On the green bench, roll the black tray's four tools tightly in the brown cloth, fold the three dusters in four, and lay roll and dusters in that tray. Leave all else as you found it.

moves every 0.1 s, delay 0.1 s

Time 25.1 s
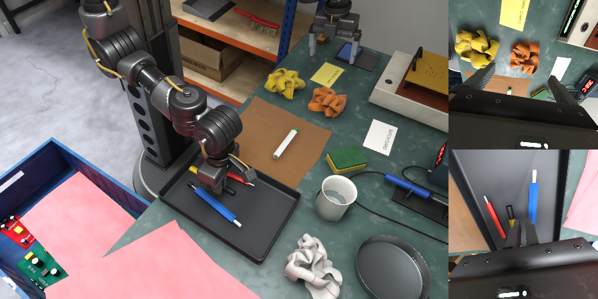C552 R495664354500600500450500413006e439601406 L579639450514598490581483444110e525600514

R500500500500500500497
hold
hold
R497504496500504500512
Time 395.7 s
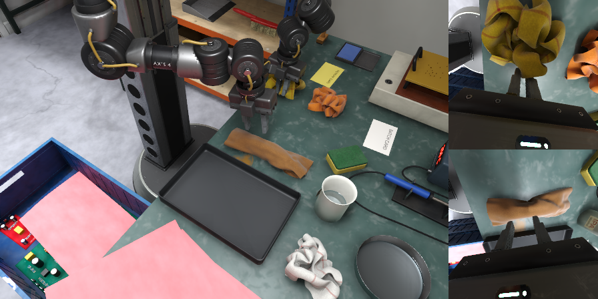C552 R521657395517598494589482458039e434601406 L547674451500600500581500442011e564583508

Re505499492
Re507499493
Re508499493
Re509499492
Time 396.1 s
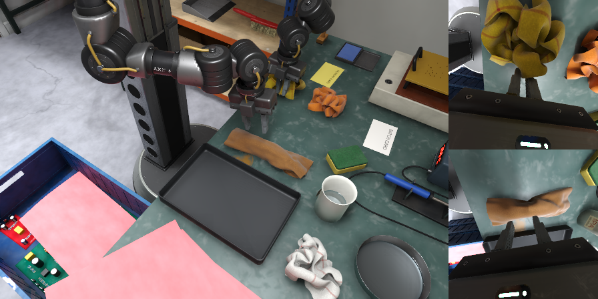C552 R521656395517598494589482458039e436601401 L547674451500600500581500442011e564583508

Re511499490
Re512498487
Re513497485
Re513496482
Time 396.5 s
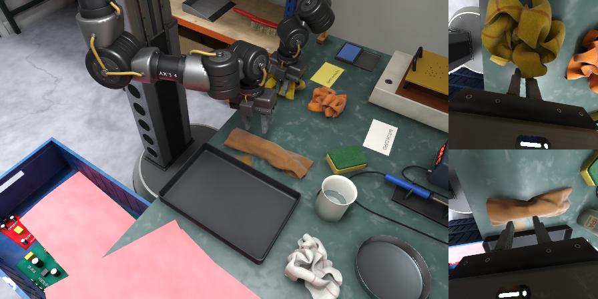C552 R521656395517598494589482458039e441600395 L547674451500600500581500442011e564583508

Re514495479
Re515493474
Re515491469
Re515488466
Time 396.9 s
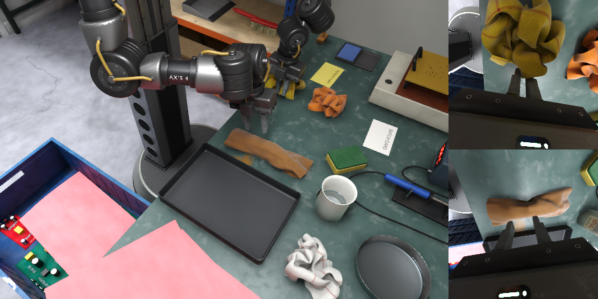C552 R521656395517598494589482458039e447597384 L547674451500600500581500442011e564583508

Re517485464
Re518483464
Re519480465
R501500501e521478466
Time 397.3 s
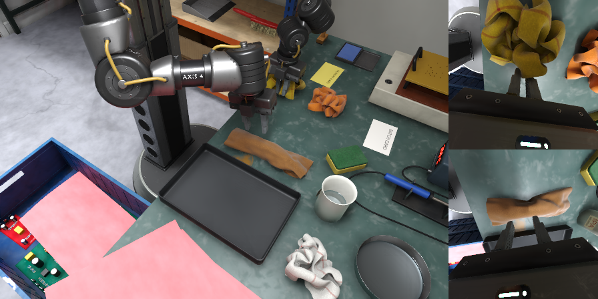C552 R521657395517598494589482458039e454590368 L547674451500600500581500442011e564583508

Re522476469
R500500500e523475472
Re518480480
hold
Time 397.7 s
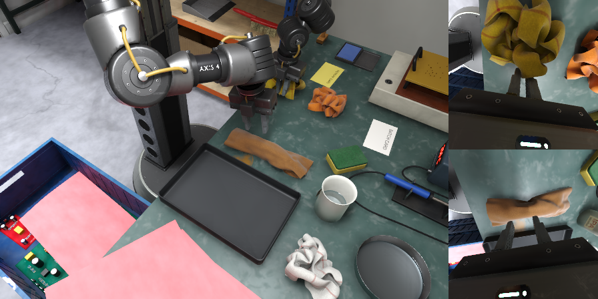C552 R521657395517598494589482458039e461582359 L547674451500600500581500442011e564583508

hold
hold
hold
R499500500501500500500 L500492500500500500492
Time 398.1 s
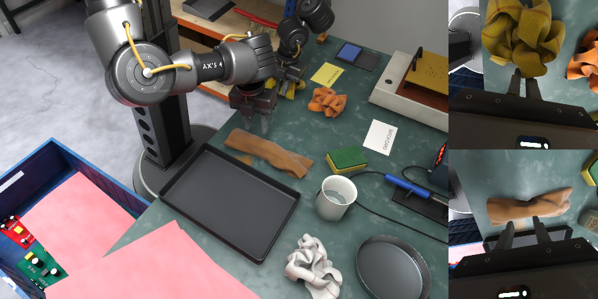C552 R521657395517598494589482458039e463580357 L547674451500600500581500442011e564583508

R499499501502500499500 L500483500
R499499501502501499500 L501478500
R499499501502501499500 L500479500500500500496e508494497
R498499501503501499500 L501479500e512490493
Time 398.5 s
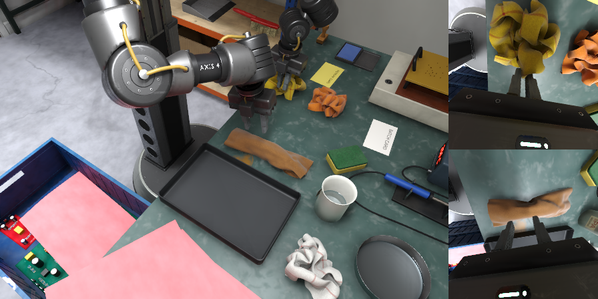C552 R520656395518598497588482457039e461580356 L547666451500600499581500442009e567581508

R498499501 L501478500501500500496e515487491
R499499501503500499500 L501477500e516485490
R499498502504501499500 L500477499e517483489
R498498502504501499500 L500476499500500500500e517481488
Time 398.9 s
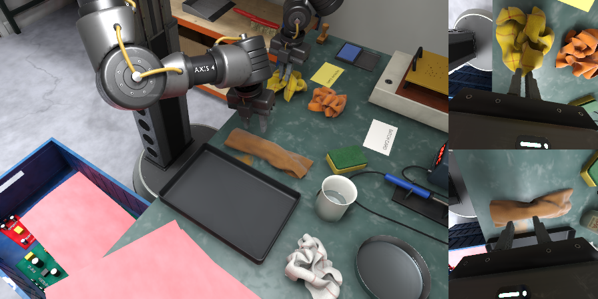C552 R520656396519598501588483455039e459579354 L547657451500600500581500442010e573575504

R498499501503501499500 L500474497500500499500e517481487
R498499501503501499500 L500473496499500499500e516479484
R499498502504501499500 L500473494e517475481
R499498502504501499500 L500472492500500499500e518470477
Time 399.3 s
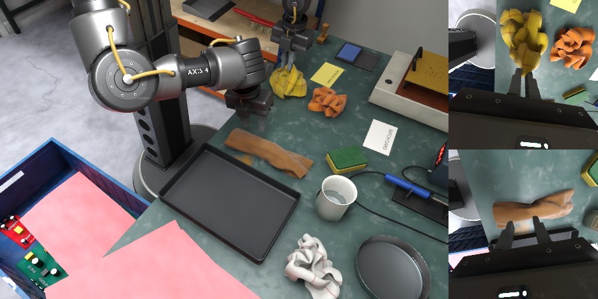C552 R519655397521598506587484453039e456579353 L547645450502600498581498442010e581566498

R498498502504501499500 L500472491500500499500e516468474
R497498502504501499500 L499471490500500499500e515467474
R497499502504501499500 L500471489499500499500e513464474
R498498502504501498500 L500472489499500499500e511461473
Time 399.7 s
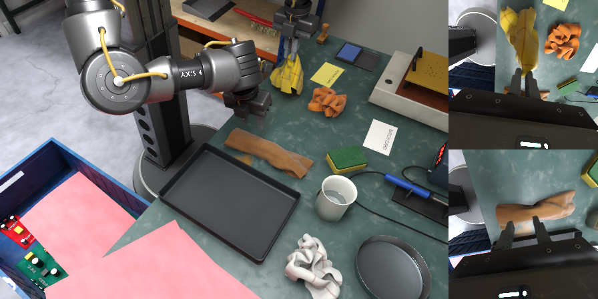C552 R518655397522597510586486451039e453579352 L547634446503600497581496442010e586555490

R499498501504501498500 L501473489e509460474
R498498502504501499500 L501474490500500499500e507462476
R498498502504502499500 L501475490499500499500e504464479
R498498502504502499500 L502476490499500499500e502466482
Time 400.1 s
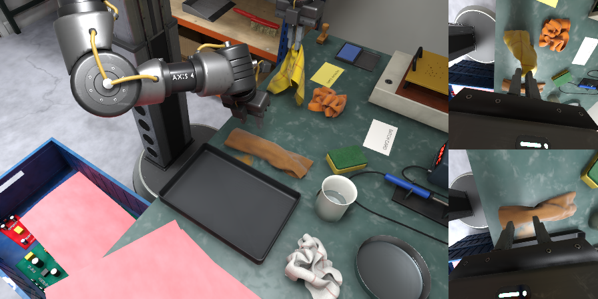C552 R518654398525596516585487448039e449579351 L547622441505600496581493442010e590535477

R498498502504501499500 L502476490499500499500e502466484
R498498502504501499500 L504477491e501465486
R498498502504501498500 L505478489499500499500e500465487
R498499501503501498500 L506479489e499466489
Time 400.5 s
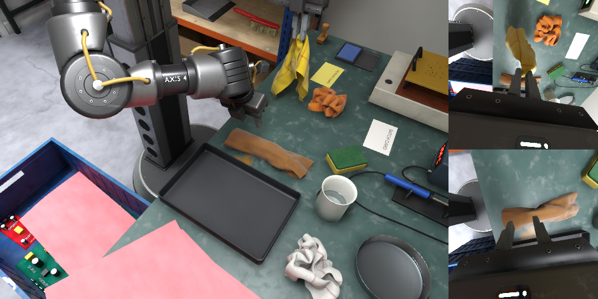C552 R517653399526594521583488446039e447579350 L549613437507600495581491442010e591524472

R498499501503501499500 L506479489500500499500e497467489
R498498502503501499500 L506479488e497466490
R499498502503501499500 L507479488499500499500e497471493
R499499502503501499500 L508480488
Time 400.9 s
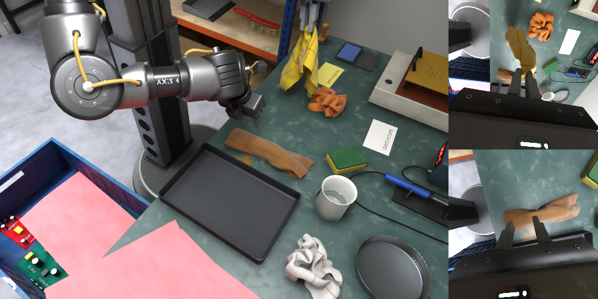C552 R516652400529592525582489444039e443579349 L552603432509599494581490442010e589506467

R499499501503501499500 L509481487499500499500
R499499501503500499500 L510482487
R499498501503500499500 L509482487499500499500
R499499501502501500500 L510482486499500498500
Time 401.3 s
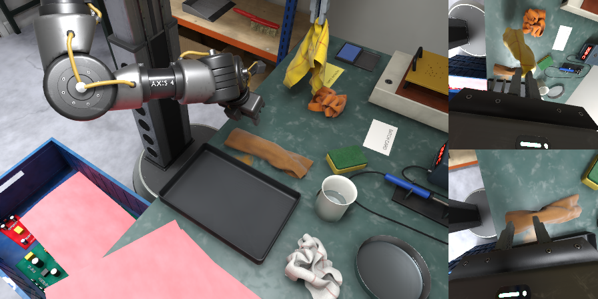C552 R516652400530591529582491443039e441578349 L555595426510599493581488443010e589499467

R499499501502501500500 L510485487
R499499501 L507490492499500499500
hold
L500500500
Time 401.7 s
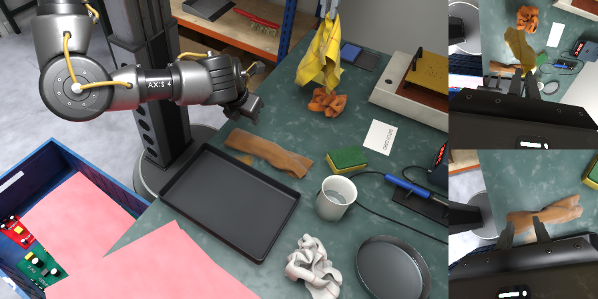C552 R515652400531590530581492442039e440578348 L558590422511599492581486443010e588496467

hold
hold
hold
hold
